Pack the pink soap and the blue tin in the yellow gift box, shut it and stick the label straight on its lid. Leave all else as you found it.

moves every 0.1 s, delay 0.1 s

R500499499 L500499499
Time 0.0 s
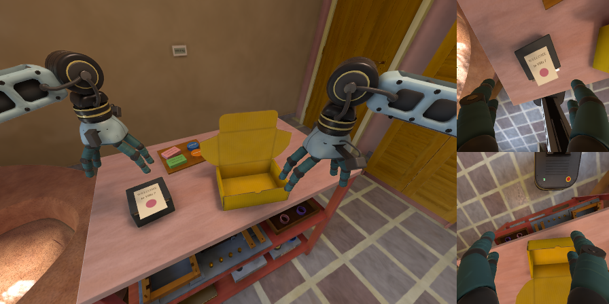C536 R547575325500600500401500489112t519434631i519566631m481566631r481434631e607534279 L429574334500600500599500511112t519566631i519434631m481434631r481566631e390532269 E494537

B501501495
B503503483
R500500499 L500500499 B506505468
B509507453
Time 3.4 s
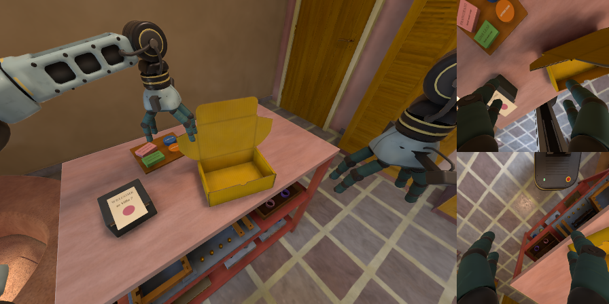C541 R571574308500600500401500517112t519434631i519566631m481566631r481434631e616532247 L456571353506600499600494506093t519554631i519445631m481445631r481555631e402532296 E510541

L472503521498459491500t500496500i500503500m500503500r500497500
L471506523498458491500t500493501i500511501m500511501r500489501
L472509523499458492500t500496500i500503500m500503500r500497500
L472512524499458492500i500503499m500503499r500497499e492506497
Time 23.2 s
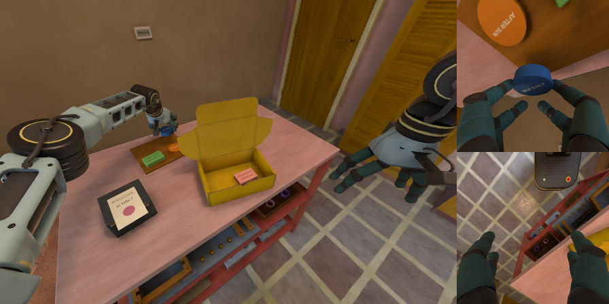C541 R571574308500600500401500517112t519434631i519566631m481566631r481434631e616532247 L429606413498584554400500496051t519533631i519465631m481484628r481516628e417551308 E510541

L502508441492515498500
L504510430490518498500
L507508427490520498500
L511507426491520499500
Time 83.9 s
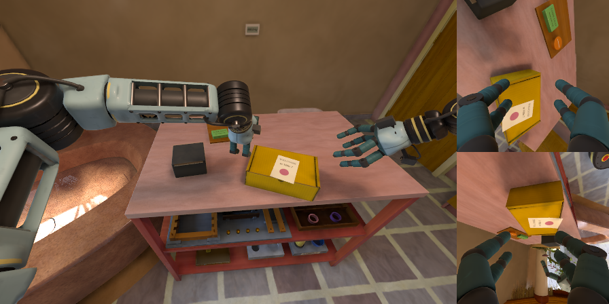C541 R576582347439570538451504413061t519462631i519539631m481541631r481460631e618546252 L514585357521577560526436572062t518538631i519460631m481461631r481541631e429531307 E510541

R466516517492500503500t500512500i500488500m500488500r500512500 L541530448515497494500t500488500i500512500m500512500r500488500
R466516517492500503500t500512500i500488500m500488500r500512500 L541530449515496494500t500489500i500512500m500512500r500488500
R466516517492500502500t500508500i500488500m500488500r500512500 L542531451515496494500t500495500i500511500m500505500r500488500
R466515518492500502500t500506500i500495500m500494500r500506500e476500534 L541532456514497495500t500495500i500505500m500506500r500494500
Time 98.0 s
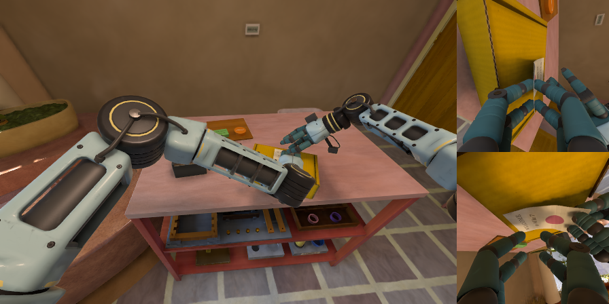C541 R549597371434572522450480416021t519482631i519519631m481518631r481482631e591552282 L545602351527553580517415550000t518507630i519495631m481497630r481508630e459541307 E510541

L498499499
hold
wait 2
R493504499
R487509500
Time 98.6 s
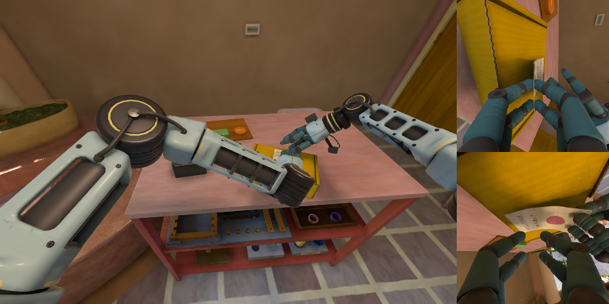C541 R549597371434572522450480416021t519482631i519519631m481518631r481482631e591552282 L544602351527553580517415550000t518507630i519495631m481497630r481508630e459541307 E510541

R487514500
R490515500
R495515499
R498512499
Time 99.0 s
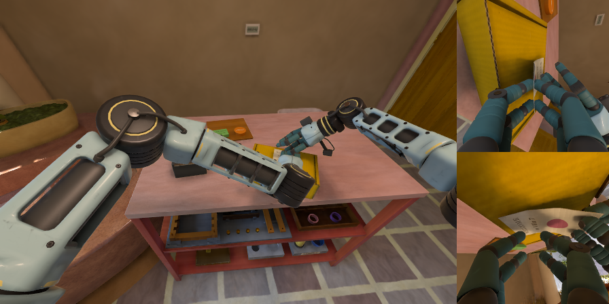C541 R546601371434572521450479416021t519482631i519519631m481518631r481482631e590554283 L544602351527553580517415550000t518507630i519495631m481497630r481508630e459541307 E510541

R499508499
hold
Rt501497501
hold
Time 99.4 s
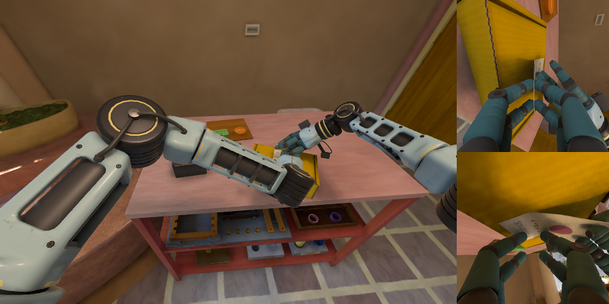C541 R546603372434572522450480416018t518484630i519519631m481518631r481482631e590555284 L544602351527553581517415550000t518507630i519495631m481497631r481508630e459541308 E510541

Rt501495502
hold
Rt502494502 Lt500496498i500507496m500508496r500493497
Rt502493502 Lt500499500i500500499m500501500r500501500
Lt500502500i500498500m500498500r500502500
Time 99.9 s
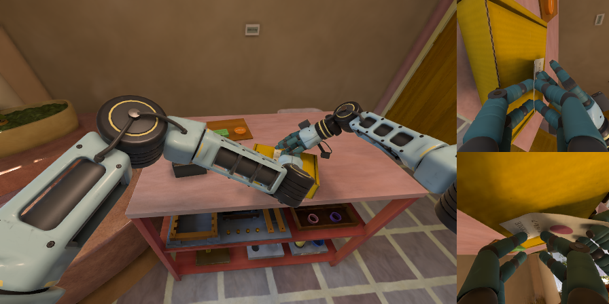C541 R546603372434572522450480416018t518484630i519519631m481518631r481482631e590555284 L544602351527553580517415550000t518507630i519495631m481496631r481509630e459541308 E510541

Rt502492503 Lt500504500i500496500m500496500r500504500
R499505498t502492503 Lt500511500i500489500m500486500r500510500
Li500489500m500484499r500508500
Rt502491502 Lt500506500m500485499
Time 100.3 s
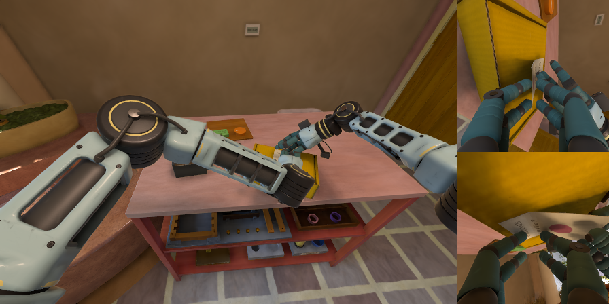C541 R546603372434572522450480416019t518483631i519519631m481518631r481482631e590555284 L544602352527553581517415550014t518516631i519486631m481486631r481516630e459541308 E510541

Rt502491502 Lm500490499
Lm500494499
Rt502490503
R499506499499500500500 Lm500499500r500500501
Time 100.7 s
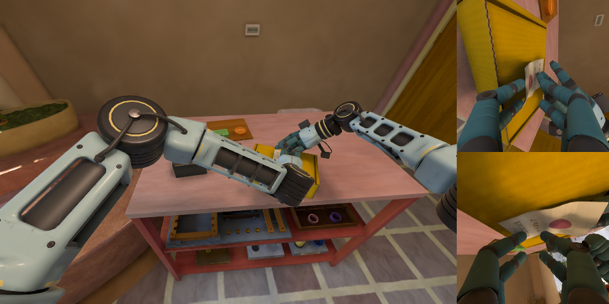C541 R546603372434572522450480416019t519483630i519519631m481518631r481482631e590555284 L544602352527553581517415550020t518518631i519482631m481476630r481518630e460541308 E510541

Rt502490503 Lm500501500
Rt502489503 Lm500503500
R500506499 Lm500504500
Lm500504500
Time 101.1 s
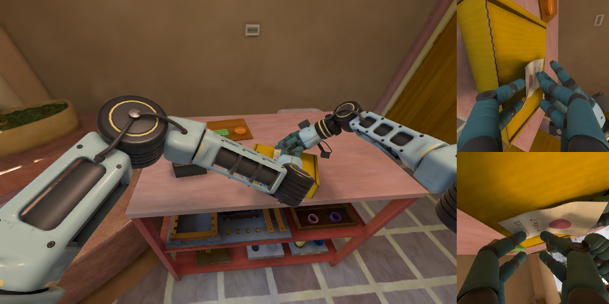C541 R546603372434572522450480416020t519483631i519519631m481518631r481482631e590555284 L544602352527553581517415550020t518518631i519482631m481478631r481518631e460542308 E510541

Rt502489503 Lm500504500
hold
Rt502488503 Lm500503501
hold
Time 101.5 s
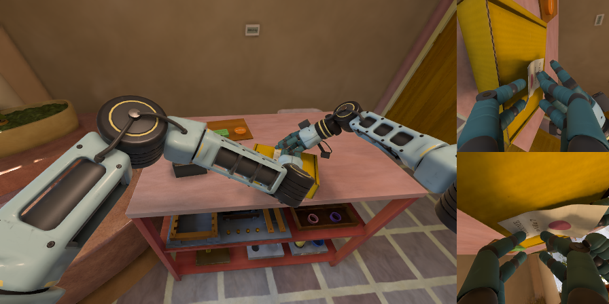C541 R546602372434572522450480416020t519482631i519519631m481518631r481482631e590555284 L544602352527553581517415550020t518518631i519482631m481482631r481518631e460541308 E510541

L499501497499500500500
L498501494
Rt501488503 L497501490498500501500
L496500487497500501500
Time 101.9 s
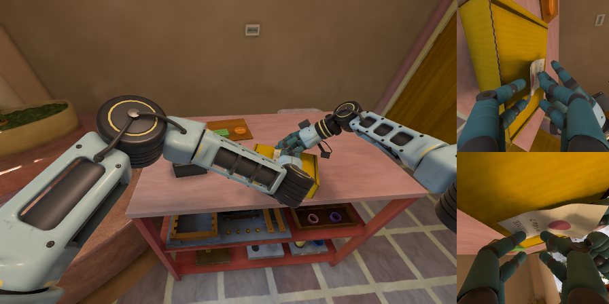C541 R546602372434572522450480416019t519483631i519519631m481518631r481482631e590555284 L544602351527553580517415551020t518518631i519482631m481482632r481518631e459541308 E510541

Rt501487503 L496500483496501501500m500500499
Rt502486503 L495499480495501502500
Rt502486503 L493498484493500502500
L491498486491500503500
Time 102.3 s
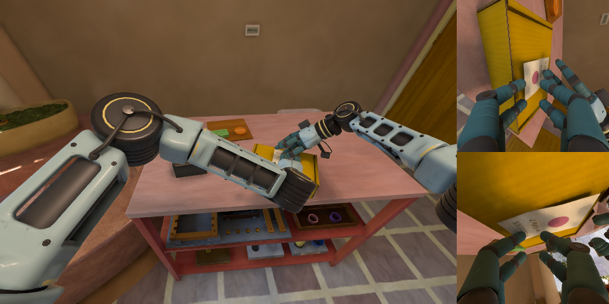C541 R546602372434572522450480416020t518482631i519519631m481518631r481482631e590555285 L543602346526557578518418554020t518518631i519482631m481483631r481518631e458540309 E510541

L489497487490500503500m500499500
L489496487490500504500
Rt502486502 L491496491492500503500
hold
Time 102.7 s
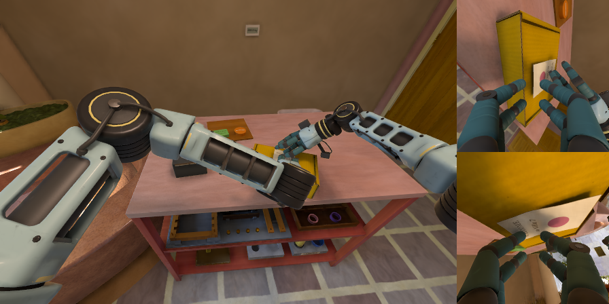C541 R546602372434572522450480416020t518482631i519519631m481518631r481482631e590555284 L539601341524566571521425563020t518518631i519482631m481482631r481518631e454538309 E510541

L498499499497500501500
hold
hold
Rt502486503
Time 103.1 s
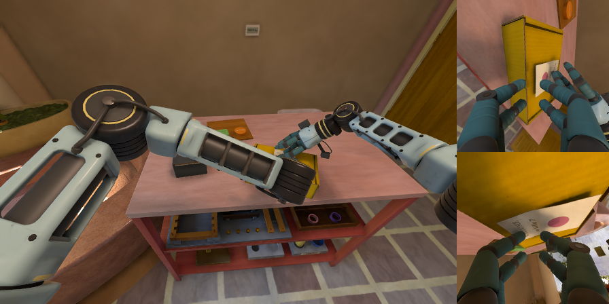C541 R546603372434572522450480416021t519482631i519519631m481518631r481482631e590555284 L538600340523568569522427565020t518518631i519482631m481482631r481518631e454538309 E510541

R500507500501500499500 L496499503499500500500
R500507499505500498500 L486496508497501501500e485494501
R499508498511500496500 L475491516494501502500e472492502
R499508496517500494500 L465488524492502503500e461491502
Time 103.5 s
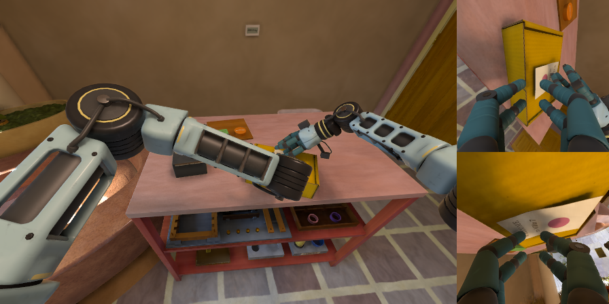C541 R546603372435572524450483415020t519482631i519519631m481518631r481482631e591555284 L536600342523570568523428566020t518518631i519482631m481482631r481518631e452537309 E510541

R499508496520500493500 L460486530490503503500e457493501
R499507496520500493500 L459486535490505504500e456494499
R499503497516500495500 L460485539490505504500
R499494497510500497500 L463486541490506504500
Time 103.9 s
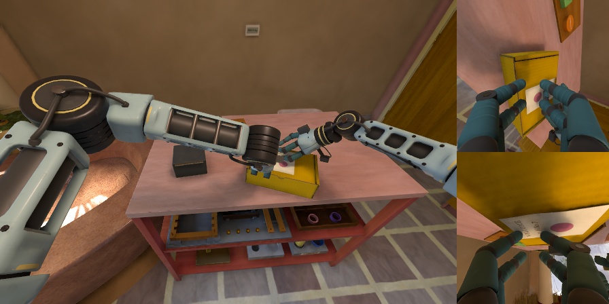C541 R546603371440570540449505414029t520473633i519519631m481518631r481482631e600553278 L524595351523577559528436572020t518518631i519482631m481482631r481518631e439535309 E510541

R499488495504499499500t499505499i500497500m500498500r500503500e506490494 L466486543491506504500
R496486487497499501500t498516496i500490497m500490497r500510497 L470487541493507503500
R494489477491500503500t498522493i500483493m500483493r500518493 L475489533495506502500
R492495470487500504500t499506499i500502501m500503501r500497501 L483492519497504501500
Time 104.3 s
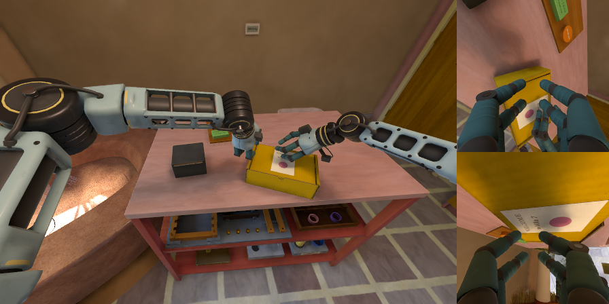C541 R545600367441569541449507414012t519483630i519511629m481511629r481490629e603549273 L512591365524584549536446576020t518518631i519482631m481482631r481518631e429535307 E510541

R492500471487500504500 L492496509
R495508480
R497513489
R499514496
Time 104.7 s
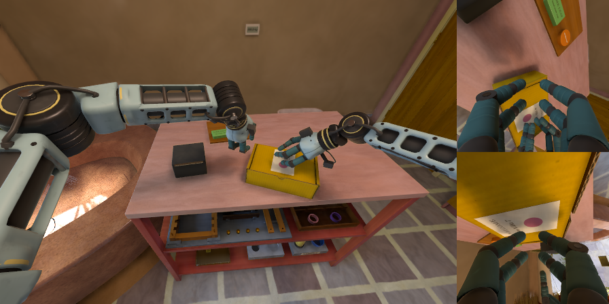C541 R543602360438571533449496414020t518481631i519517631m481518631r481483631e605549271 L510590367524585547538447576020t518518631i519482631m481482631r481518631e428536308 E510541

R499512498i500501500
hold
R499506498501500500500
R498505498505500499500t501500500
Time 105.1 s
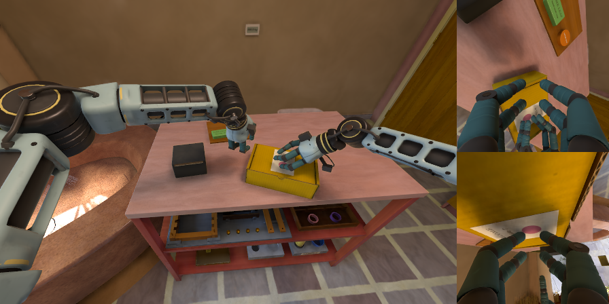C541 R543604360438571533449496414021t517481631i519518631m481519631r481482631e605550272 L510590368524585548538447576020t518518631i519482631m481482631r481518631e428536308 E510541

R498505497509499497500
R498505496512499496500t502500500
R498505496512500496500
R499505497509500497500
